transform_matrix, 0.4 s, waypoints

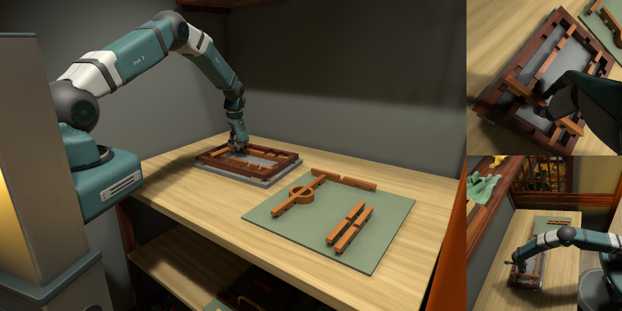R 690 -78 53, 23 56 -80, -27 -75 -61, 4, tips 16 34 124, 16 59 125, 7 46 62. Base. Camera -347 -526 452, 86 37 -36, 38 -92 -3
matrix: 0.934 -0.272 0.233 0.690 -0.357 -0.748 0.559 -0.078 0.022 -0.605 -0.796 0.053; gripper: 0.004; thumb: 0.016 0.034 0.124; index: 0.016 0.059 0.125; middle: 0.007 0.046 0.062
base: 0.000 0.000 0.000

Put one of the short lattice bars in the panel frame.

matrix: 0.934 -0.272 0.233 0.691 -0.358 -0.750 0.556 -0.078 0.023 -0.603 -0.798 0.048; gripper: 0.000; thumb: 0.016 0.041 0.122; index: 0.017 0.052 0.123
